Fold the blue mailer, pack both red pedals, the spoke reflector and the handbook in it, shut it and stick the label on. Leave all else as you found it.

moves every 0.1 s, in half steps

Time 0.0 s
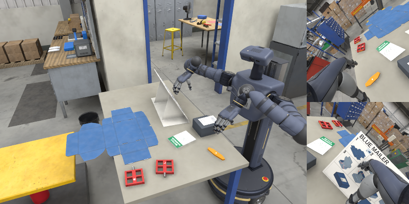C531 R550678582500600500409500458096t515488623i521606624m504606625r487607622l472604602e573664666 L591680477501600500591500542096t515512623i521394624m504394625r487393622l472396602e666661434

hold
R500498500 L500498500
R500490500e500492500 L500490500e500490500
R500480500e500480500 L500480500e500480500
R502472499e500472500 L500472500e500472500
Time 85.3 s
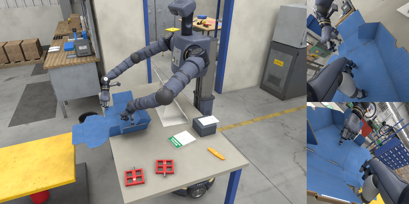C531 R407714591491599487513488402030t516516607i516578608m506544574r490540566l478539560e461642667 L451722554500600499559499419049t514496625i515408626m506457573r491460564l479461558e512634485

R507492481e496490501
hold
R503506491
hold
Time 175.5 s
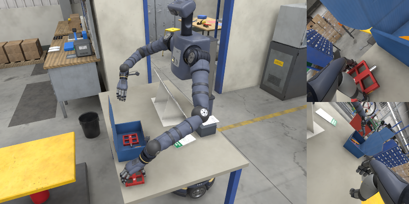C531 R441693592484598490507491401052t515513624i521580626m504580625r488581621l472583609e473641694 L469723436498600499599502515092t516507624i521399625m504400625r487401621l472403606e559660480

Lt499470503i500521501r501506501l500504502
Lm501512500
Lt499468503i500518501
hold
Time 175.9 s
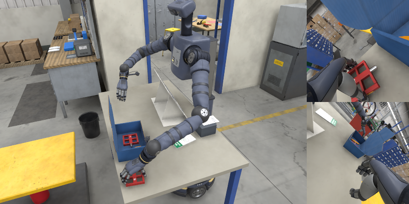C531 R441693592484598490507491401052t515513624i521580626m504580625r488581621l472583609e473641694 L469723435498600499599502515092t516508624i521402625m504402625r487402621l472407608e559660480

L499478503
L501444504
L500418519
L498414544
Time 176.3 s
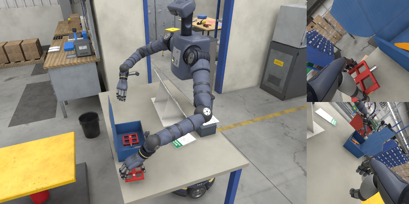C531 R441693592484598490507491401052t515513624i521580626m504580625r488581621l472583609e473641694 L469713437498600499599502515092t515508624i521402625m504402625r487402621l472407608e563657477

L496420567502498499500
L496426579
L494438585502498499500
L488452591
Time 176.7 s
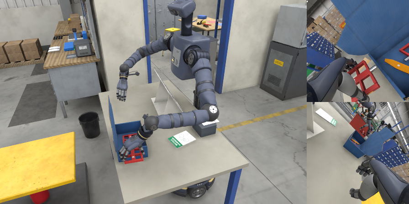C531 R441693592484598490507491401052t515513624i521580626m504580625r488581621l472583609e473641694 L468697453498600499599502516092t515508624i521402625m504402625r487402621l472407608e570654475

L484468596501498502500
L481484603
L479496607
L477498608502498499500
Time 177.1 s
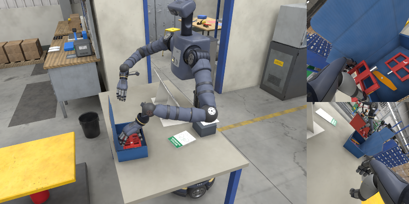C531 R441693592484598490507491401052t515513624i521580626m504580625r488581621l472583609e473641694 L464693475498600499598502518092t515508624i521402625m504401625r487402621l472407608e568659478

L477500608t498468503m500510500
L478502610
L478502610
L478500610
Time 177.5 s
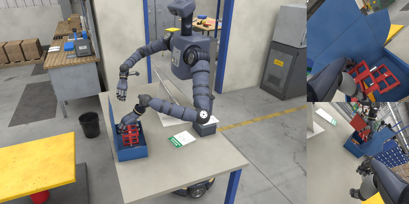C531 R441693592484598490507491401052t515513624i521580626m504580625r488581621l472583609e472641694 L460694498498600500598502519092t515508624i521402625m504401625r487401621l472407608e560667486

L484498585
L493498540
L498500508
hold
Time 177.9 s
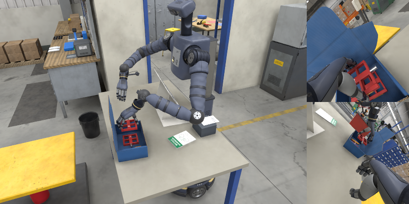C531 R441693592484598490507491401052t515513624i521580626m504580625r488581621l472583609e473641694 L457694509498600500598502519092t514508624i521402625m504401625r487401621l472407608e556670491

Lt500468503
L500498500500498500500
L500504500
L500532500
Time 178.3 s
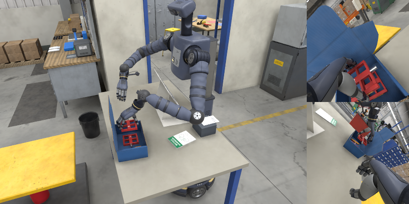C531 R441693592484598490507491401052t515513624i521580626m504580625r488581621l472583609e473641694 L457694509498600500598502519092t515508624i521402625m504401625r487401621l472407608e556671491

L502562499
L502576499
L500574500
L501560502
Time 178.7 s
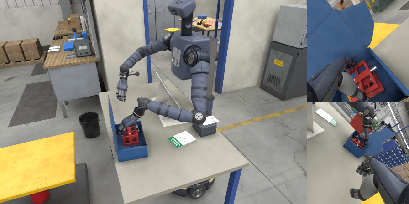C531 R441693592484598490507491401052t515513624i521580626m504580625r488581621l472583609e473641694 L457709509499600500598501519092t515508624i521402625m504401625r487401621l472407608e559674494

L501544502
L500532500
L502524499
Lt501469503i500517502m499510500
